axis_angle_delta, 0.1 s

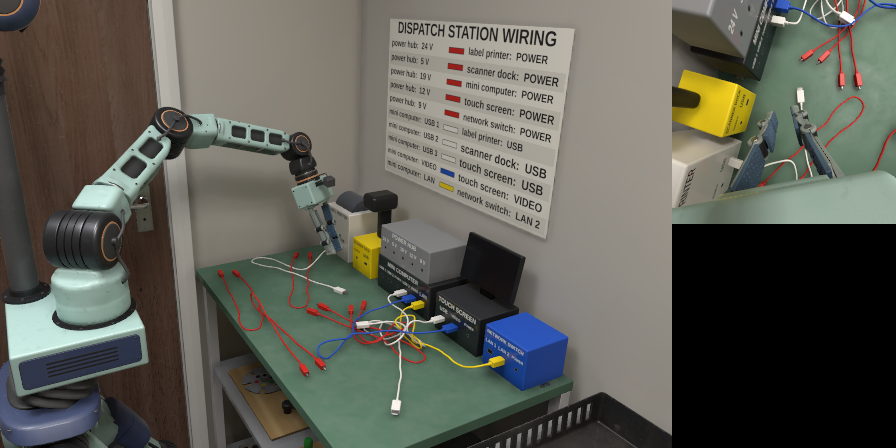R 655 201 110, 21 -36 -91, -86 -50 0, 26. Base. Camera -63 -1112 730, 45 82 -35, 88 -48 1

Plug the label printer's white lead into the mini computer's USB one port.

position: -1.1 -3.8 -1.7; rotation: -0.03 0.01 -1.00 8.5; gripper: 2.6
